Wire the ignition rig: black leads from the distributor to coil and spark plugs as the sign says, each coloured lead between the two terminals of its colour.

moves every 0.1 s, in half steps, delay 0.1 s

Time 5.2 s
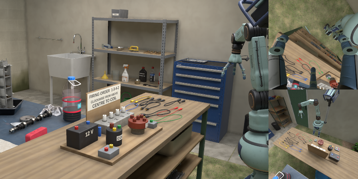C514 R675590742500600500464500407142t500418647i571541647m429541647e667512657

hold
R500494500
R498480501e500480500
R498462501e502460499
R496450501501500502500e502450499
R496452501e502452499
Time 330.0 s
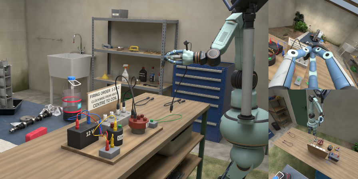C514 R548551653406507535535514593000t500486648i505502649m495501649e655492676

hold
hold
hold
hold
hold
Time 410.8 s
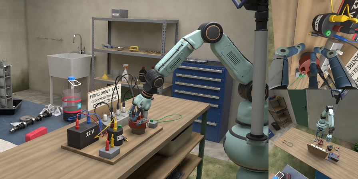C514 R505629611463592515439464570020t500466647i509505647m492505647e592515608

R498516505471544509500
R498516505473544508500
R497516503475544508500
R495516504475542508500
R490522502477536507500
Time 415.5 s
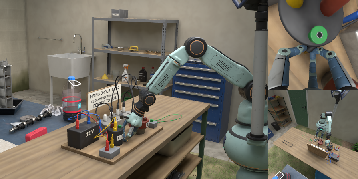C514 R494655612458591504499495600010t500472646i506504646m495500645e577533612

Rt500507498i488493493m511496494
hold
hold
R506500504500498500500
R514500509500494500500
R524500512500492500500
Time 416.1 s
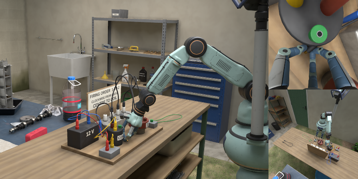C514 R494655613458591504499495600011t500472646i506504646m495500646e577532612

R529500514500490500500
R532498516500490500500
R531500514500490500500
R530500512500490500500
R530498510500490500500
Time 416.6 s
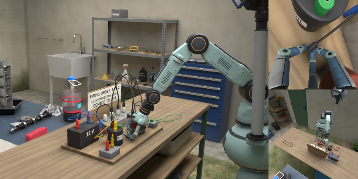C514 R502655616458591500490495599011t500472646i506504646m495500646e580528616

R529500508499490498500
R525500510499492498500
R520500507500494500500
R515500505
hold
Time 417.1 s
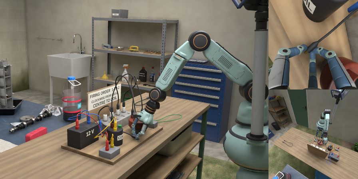C514 R509654618458591497483495598011t500472646i506504646m495500646e583525618

R503502501498498501500
hold
hold
hold
Rt500497500i502501500m497504501
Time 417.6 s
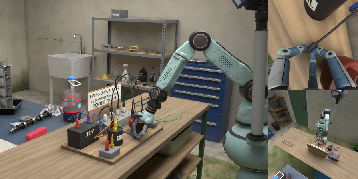C514 R510655619459591497482495598011t500472646i506504646m495500646e583525618

Rt500496500
Rt500495500i502501500m497504501
Rt500498500
hold
Rt500500501
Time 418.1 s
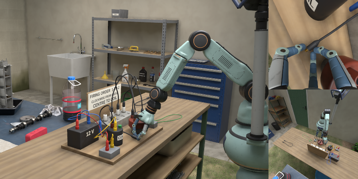C514 R510655618459591497482495598019t500467646i508505647m492505647e583525618

Rt500499501
hold
hold
R500500500500500500500
hold
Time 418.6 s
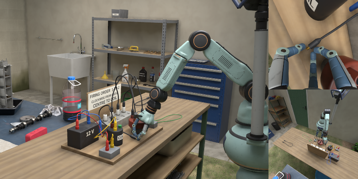C514 R510655618459591497482495598019t500467647i508505647m492505647e583525618

hold
hold
hold
hold
hold
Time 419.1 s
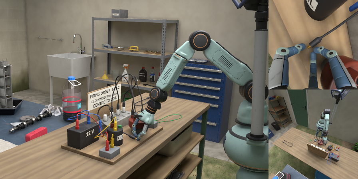C514 R510655618459591497482495598019t500467647i508505647m492505647e583525618

hold
hold
hold
hold
hold
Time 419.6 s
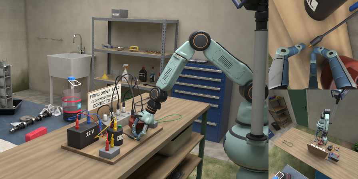C514 R510655618459591497482495598019t500467647i508505647m492505647e583525618

hold
hold
hold
hold
hold
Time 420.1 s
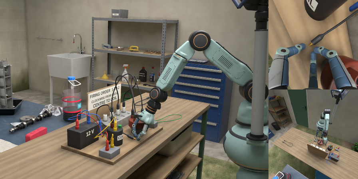C514 R510655618459591497482495598019t500467647i508505647m492505647e583525618

hold
hold
hold
hold
hold
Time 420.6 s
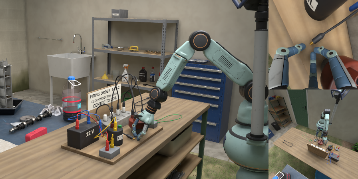C514 R510655618459591497482495598019t500467647i508505647m492505647e583525618

hold
hold
hold
hold
R500488500
R500476500499502498500
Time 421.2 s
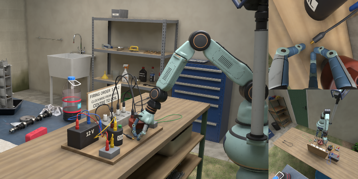C514 R510655618459591497482495598019t500467647i508505647m492505647e583525618

R499478498499504496500
R495488498500508496500
R493492498500514494500
R490492497499518492500
R489490498498526488500
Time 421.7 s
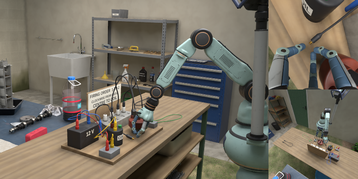C514 R509650618462592499488497599019t500467647i508505647m492505647e585523617

R487488499496536484500
R482486498496536484500
R480484497497530486500
R475480497497518493500
R473480497
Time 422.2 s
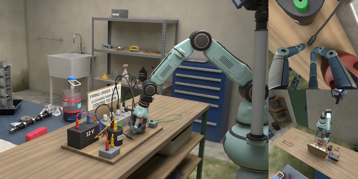C514 R505647618474597505516499599019t500467647i508505647m492505647e583525615

R482486498
hold
hold
hold
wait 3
R498512501
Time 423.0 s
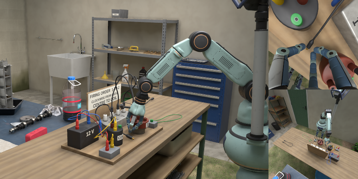C514 R502644618475597505518500598019t500467647i508505647m492505647e582526614

R497526503499500498500
R493534505
R491536504
R492530501
R494522500
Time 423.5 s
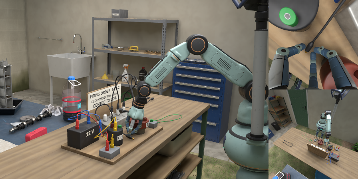C514 R500650618476597504518500598019t500467647i508505647m492505647e578531615

hold
R498504501
hold
hold
hold
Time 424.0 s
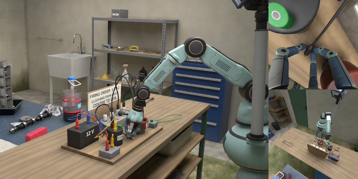C514 R499653619476597504518500598019t500467647i508505647m492505647e577533615

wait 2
R500502500t500506500i496497500m505497500
hold
R500502500t500506500i496498500
Rt500506500i496499499m503499499
Rt500508497i489495493m512494493
Rt500521490i473485478m528484477
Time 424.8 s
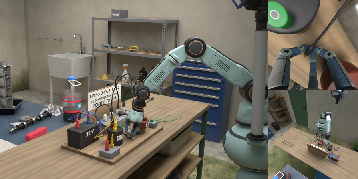C514 R499654619476597504518500598012t500473647i507504648m494503648e577533615

Rt500532481i462478460m539478458
Rt500535478i460478454m541477452
Ri460478454
hold
hold
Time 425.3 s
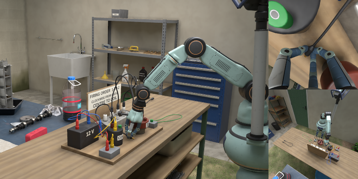C514 R499654619476597504518500598007t500476645i505502646m496502647e577533615

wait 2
R502472499500500504500
R507442502498500511500
R525428503495500526500
R542430508494502539500
R552438508494504545500
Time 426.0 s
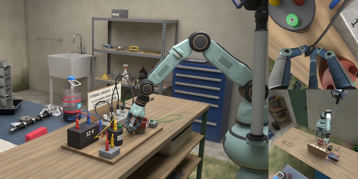C514 R501644619466594503518504598007t500476645i505502646m496502647e584524616

R557448510497506546500
R554454513502508549500
R550456519506508549500
R538456526510510548500
R526456533514512546500
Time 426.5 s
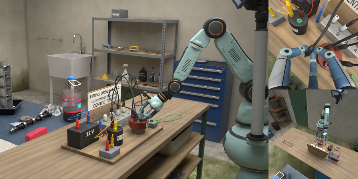C514 R515628622429570505520513597007t500476645i505502646m496502647e600508617

R511458541518512547500t500533480
R498462544522514545500
R486464548524516544500
R481470550525516542500
R477488552522516534500
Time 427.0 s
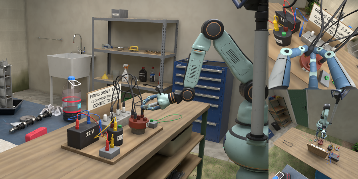C514 R517616634409532524527505596007t500476645i505502646m496502647e596512619

R478508549518514525500
R486528529511508511500
R495538508502504499500
R498526501
hold
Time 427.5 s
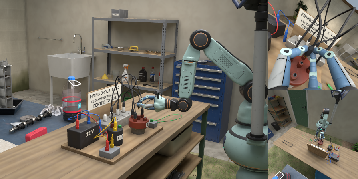C514 R513618644408513536536498593007t500476645i505502646m496502647e584524622

hold
hold
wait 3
R504514500501500502500
R504528500
R503528501501500502500
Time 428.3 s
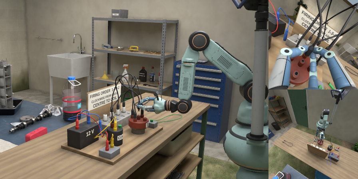C514 R513620644408513536537499593007t500476645i505502646m496502647e582527622

R503520501
R502510499501500502500
R500502500
hold
hold
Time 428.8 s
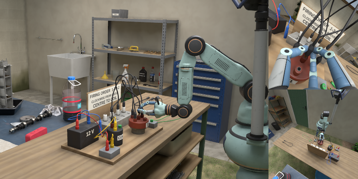C514 R514625644408511537537498593007t500476645i505502646m496502647e579532623

hold
R501502502
R499506503
R497510503498500501500
R499512503
R500512500
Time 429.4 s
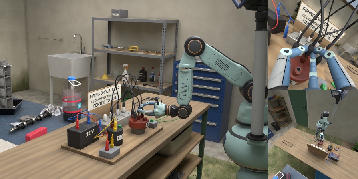C514 R513626644408511536537499593007t500476645i505502646m496502647e578533623

R502512499
Rt500533479
R498498501500500500500
hold
R500498500
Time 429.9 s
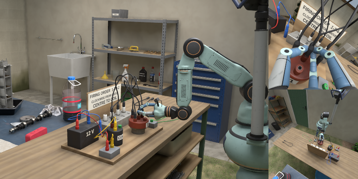C514 R513627644408511536537499593007t500476645i505502646m496502647e577534623

hold
hold
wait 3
R502500499
R502504499
R502510499
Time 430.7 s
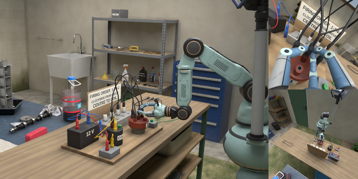C514 R514627644408511536537499593007t500476645i505502646m496502647e577534623

R502514499
R502516499
R500520500
R500522500
R501520502500500496500
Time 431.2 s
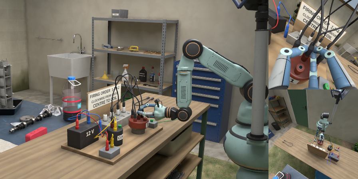C514 R514629644407510536537500593007t500476645i507502647m497502646e575536623

R503520501m538477454
hold
R498502501500500500500
R500500500501500497500
hold
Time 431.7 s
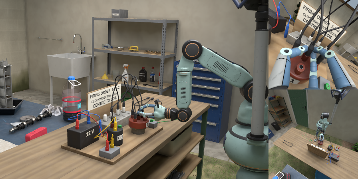C514 R513629644407509536537501593007t500476645i507502647m498502646e575537623

hold
Rm539477453
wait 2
R503502501501500497500
R503506501
hold
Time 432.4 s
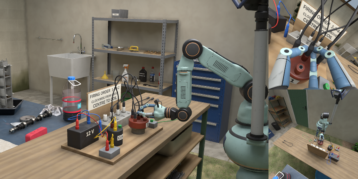C514 R513629644407511536537499593007t500476645i506502647m497502647e576536623

hold
Rt500513494i473486478m525485477
Rt500484499i502503500m494503500
R502506499t500480499
Rt500479498
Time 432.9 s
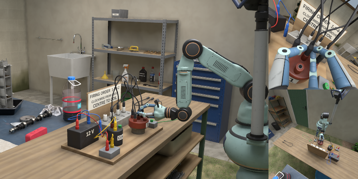C514 R514629645408511537537499593014t500468644i508502647m495502646e576536623

Rt500496501
Rt500508503
Rt500510503
hold
Rt500502500
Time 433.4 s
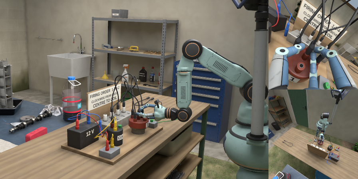C514 R514630644408511536537499593019t500467646i508505647m492505646e576536623

hold
hold
R500488500
R502474499
R504464499
R504460500
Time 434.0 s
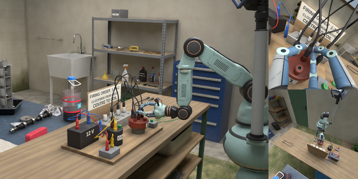C514 R514626644408511537537499593019t500467646i508505647m492505647e577534623

R502466499498500501500
R500476500
R500488500
hold
hold
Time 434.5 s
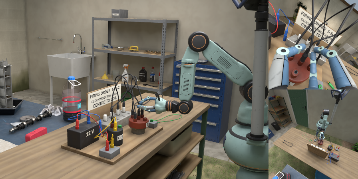C514 R514619644408511536537500593019t500467646i508505647m492505647e582526622

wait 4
R501500497t500504500i496498500m504498500
R502502493
R503502490t500504500i496498500m504497500
R502502493t500504500
Rt500504500
Rt500504500i497499499m503499499
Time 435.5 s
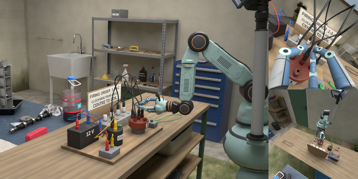C514 R515620642408511536537500593012t500473646i507503648m493503648e582527621

R500500500t500504501
Rt500504501
Rt500505500
Rt500506500
Rt500506500
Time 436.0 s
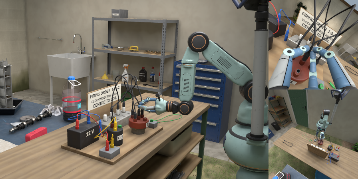C514 R515620642408511536537500593007t500480647i507502648m493503648e582527621

Rt500506500
Rt500506500i496499499m504499499
Rt500506500i493498499m507497499
Rt500507499
Rt500508499
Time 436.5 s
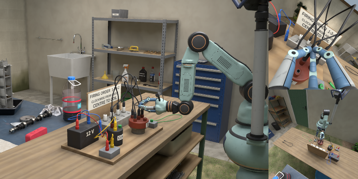C514 R515620642408511536537500593001t500487648i506502649m494502649e582527621

Rt500508498
R499500503t500512494i483491490m517491490
R496502506t500525484i467482472m533482472
R495504508t500535472i457476451m543476451
R496508506t500534471i456476446m544476446
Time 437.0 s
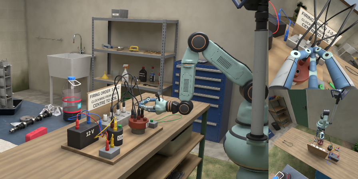C514 R514620643407511536537500593000t500493647i505501649m495501649e582527622

R499512503t500534472i456476447
R499514503
R499518503
R499522503
R499524503
